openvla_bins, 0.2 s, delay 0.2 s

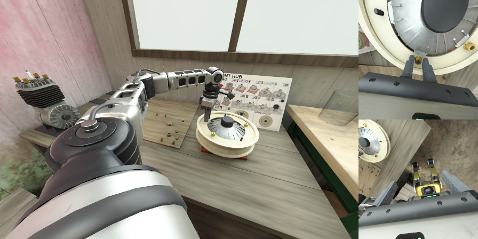R 246 -79 49, 0 82 57, 51 49 -71, 110. L 141 -7 609, 0 82 57, -46 51 -73, 21. Base. Head 60 35. Camera 451, 0 -82 -57

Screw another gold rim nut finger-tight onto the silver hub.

128 128 128 128 128 128 255 128 128 128 128 128 128 0 128 128 128 128 128
